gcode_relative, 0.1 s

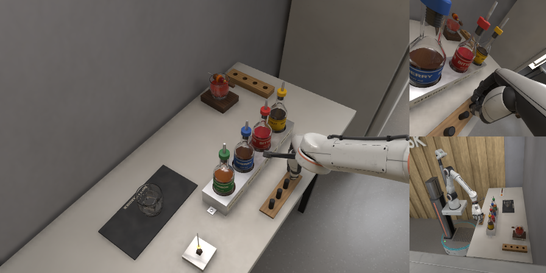R 491 -289 48, 0 0 -100, 39 -92 0, 6, tips 22 53 176, 34 80 178, 9 81 178, -14 57 90, -30 57 81. Base. Camera 318 362 916, 42 -52 -74, -79 -61 -3

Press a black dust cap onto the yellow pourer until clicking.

G91 G1 X0.2 Y-0.1 Z8.2 A0.0 B0.0 C0.0 S0.0
M100 (ring) 0.0 0.0 -1.4
M100 (little) 0.2 0.4 -1.0
